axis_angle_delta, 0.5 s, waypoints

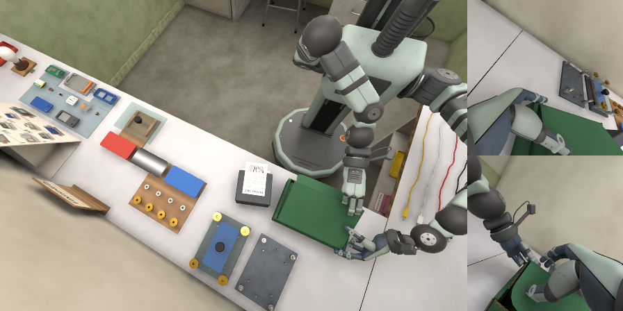R 547 68 147, 43 33 -84, 90 -3 44, 46, tips 14 9 105, 20 67 105, 5 68 105, -8 34 55. L 651 83 92, -2 -97 -25, -75 -15 64, 80, tips 12 8 104, 20 -82 106, 6 -86 105, -9 -34 55. Base. Camera 740 -191 809, -29 -18 -94, -39 92 -6

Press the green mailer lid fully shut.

right position: 1.7 -0.1 -1.5; rotation: -0.02 -1.00 0.01 6.6; gripper: 2.6; thumb: -0.1 0.2 0.0; index: 0.0 -0.6 0.0; middle: 0.0 -0.6 0.0; ring: 0.0 0.0 -0.1
left position: 0.0 0.0 0.0; rotation: 0.10 0.94 -0.32 0.1; gripper: 7.9; thumb: 0.1 0.0 0.1; index: 0.0 -0.3 -0.2; middle: 0.0 0.1 0.0; ring: 0.0 0.0 0.0
base: 0.0 0.0 0.0
